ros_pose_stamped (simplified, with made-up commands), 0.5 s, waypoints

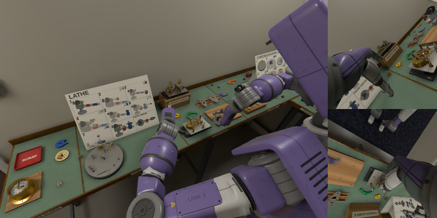R 446 -30 110, 84 9 -54, -53 35 -77, 5, tips 15 33 124, 16 62 126, 6 43 74, -10 40 66. L 527 204 117, 42 -19 -89, -75 48 -45, 96, tips 15 12 123, 24 -105 124, 6 -106 125, -10 -40 66. Base. Camera 31 498 713, 66 -34 -67, -46 -89 0
right_pose: {position: {x: 0.4464, y: -0.0299, z: 0.1100}, orientation: {x: -0.518, y: 0.708, z: -0.240, w: 0.416}}
right_gripper: {position: 0.0049}
right_thumb: {thumb_x: 0.0154, thumb_y: 0.0325, thumb_z: 0.1244}
right_index: {index_x: 0.0158, index_y: 0.0617, index_z: 0.1258}
right_middle: {middle_x: 0.0063, middle_y: 0.0432, middle_z: 0.0743}
right_ring: {ring_x: -0.0098, ring_y: 0.0403, ring_z: 0.0657}
left_pose: {position: {x: 0.5266, y: 0.2041, z: 0.1173}, orientation: {x: -0.471, y: 0.850, z: -0.190, w: 0.140}}
left_gripper: {position: 0.0960}
left_thumb: {thumb_x: 0.0151, thumb_y: 0.0123, thumb_z: 0.1230}
left_index: {index_x: 0.0239, index_y: -0.1054, index_z: 0.1243}
left_middle: {middle_x: 0.0061, middle_y: -0.1062, middle_z: 0.1253}
left_ring: {ring_x: -0.0098, ring_y: -0.0399, ring_z: 0.0659}
base: {forward: 0.0000, left: 0.0000, turn_left: 0.000}

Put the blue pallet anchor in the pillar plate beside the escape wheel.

right_pose: {position: {x: 0.4638, y: -0.1351, z: 0.1036}, orientation: {x: -0.414, y: 0.854, z: 0.014, w: 0.316}}
right_thumb: {thumb_x: 0.0154, thumb_y: 0.0327, thumb_z: 0.1243}
right_index: {index_x: 0.0157, index_y: 0.0617, index_z: 0.1258}
right_middle: {middle_x: 0.0063, middle_y: 0.0432, middle_z: 0.0744}
right_ring: {ring_x: -0.0098, ring_y: 0.0403, ring_z: 0.0658}
left_pose: {position: {x: 0.5266, y: 0.2046, z: 0.1172}, orientation: {x: -0.471, y: 0.850, z: -0.188, w: 0.141}}
left_thumb: {thumb_x: 0.0150, thumb_y: 0.0120, thumb_z: 0.1231}
left_index: {index_x: 0.0235, index_y: -0.1056, index_z: 0.1243}
left_middle: {middle_x: 0.0055, middle_y: -0.1062, middle_z: 0.1253}
left_ring: {ring_x: -0.0098, ring_y: -0.0399, ring_z: 0.0658}
base: {forward: 0.0000, left: 0.0001, turn_left: 0.000}
